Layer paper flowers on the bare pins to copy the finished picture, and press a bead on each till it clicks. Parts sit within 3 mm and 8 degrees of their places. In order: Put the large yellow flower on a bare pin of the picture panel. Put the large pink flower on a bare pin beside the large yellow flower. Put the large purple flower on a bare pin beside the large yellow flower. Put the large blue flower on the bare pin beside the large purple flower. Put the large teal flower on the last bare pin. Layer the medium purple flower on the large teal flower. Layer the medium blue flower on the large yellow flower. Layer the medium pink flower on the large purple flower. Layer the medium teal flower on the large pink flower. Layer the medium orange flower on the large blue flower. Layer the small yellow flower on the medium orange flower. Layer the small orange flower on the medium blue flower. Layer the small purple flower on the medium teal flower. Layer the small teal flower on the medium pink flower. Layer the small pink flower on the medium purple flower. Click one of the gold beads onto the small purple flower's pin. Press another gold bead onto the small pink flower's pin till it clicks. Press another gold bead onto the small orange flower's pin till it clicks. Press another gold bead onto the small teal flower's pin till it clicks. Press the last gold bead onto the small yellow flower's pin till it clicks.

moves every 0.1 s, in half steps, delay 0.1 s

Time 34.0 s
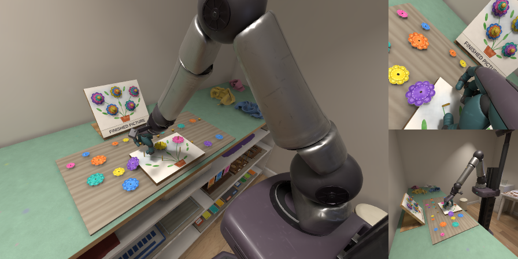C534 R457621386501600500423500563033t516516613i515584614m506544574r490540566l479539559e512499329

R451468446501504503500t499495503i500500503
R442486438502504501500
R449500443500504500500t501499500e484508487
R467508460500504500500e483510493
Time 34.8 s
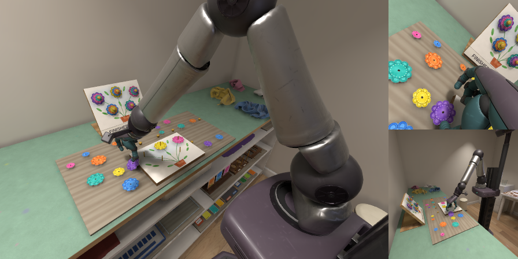C534 R445618374500600500425500566041t515508617i515586619m506544574r490540566l479539559e516497330

R501510498512500488500e486510496
R499512493520500478500e483514495
R499512493526500474500e476518490
R499512493529500473500
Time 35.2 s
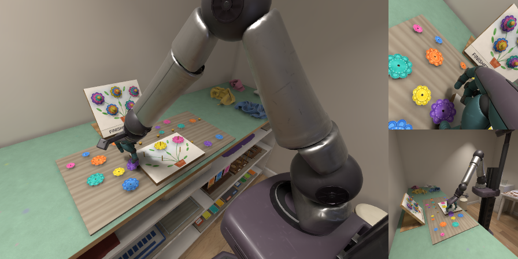C534 R445620373510599510425501566041t515508617i515586619m506544574r490540566l479539559e513499329

R500514496530500472500
R498516495528500471500
R498516495528500471500
R498516495527500473500
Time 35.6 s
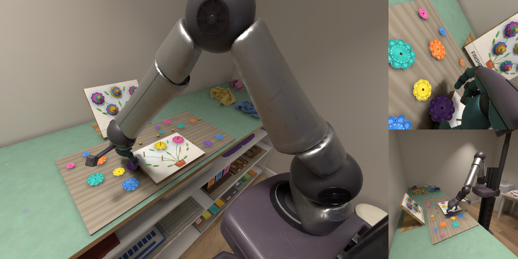C534 R445623374527593526426503567041t515508617i515586619m506544574r490540566l479539559e506504325

R498516495529500473500
R500514496525500478500
R502508496515500485500
hold
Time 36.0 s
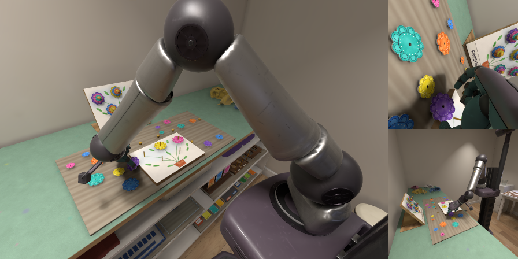C534 R445626373539583539426503567041t515508617i515586619m506544574r490540566l479539559e500510321

hold
hold
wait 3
R500498500
hold
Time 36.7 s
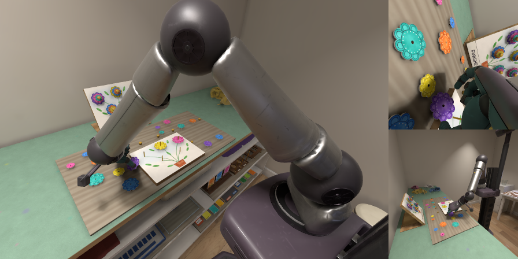C534 R445625373540583539426504567041t515508617i515586619m506544574r490540566l479539559e500510321

hold
hold
R508508506
R513518510
R517524512
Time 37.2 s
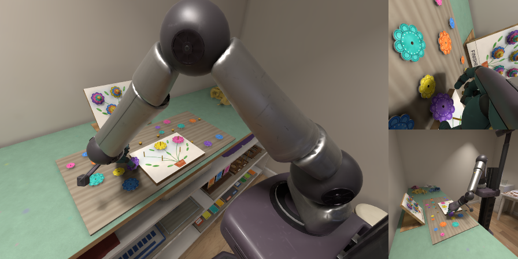C534 R445626374540583539426504567041t515508617i515586619m506544574r490540566l479539559e500511321

R515522511
R512516507
R508512506
R507508503
